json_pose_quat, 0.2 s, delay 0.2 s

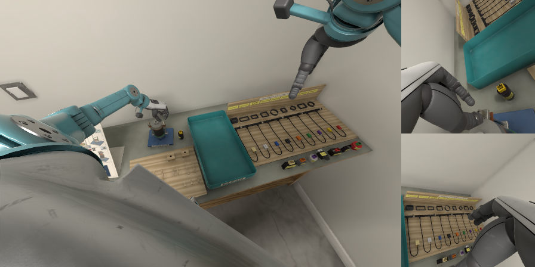R 458 22 577, 0 0 -100, 100 0 0, 96, tips 15 -12 123, 21 106 124, 4 106 125. L 438 521 171, 0 0 -100, -92 40 0, 6, tips 15 -32 125, 16 -62 125, 6 -43 75. Base. Camera 76 41 782, 51 33 -79, 55 -84 0
{"right": {"position": [0.458, 0.022, 0.577], "rotation": [0.000, -0.707, -0.707, 0.000], "gripper": 0.096, "thumb": [0.015, -0.012, 0.123], "index": [0.021, 0.106, 0.124], "middle": [0.004, 0.106, 0.125]}, "left": {"position": [0.438, 0.521, 0.171], "rotation": [0.001, 0.548, -0.837, 0.001], "gripper": 0.006, "thumb": [0.015, -0.032, 0.125], "index": [0.016, -0.062, 0.125], "middle": [0.006, -0.043, 0.075]}, "base": [0.000, 0.000, 0.000]}

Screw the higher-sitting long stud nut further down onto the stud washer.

{"left": {"position": [0.437, 0.521, 0.170], "rotation": [0.001, 0.566, -0.824, 0.001], "index": [0.016, -0.061, 0.125], "middle": [0.006, -0.043, 0.074]}, "base": [0.000, 0.000, -0.001]}
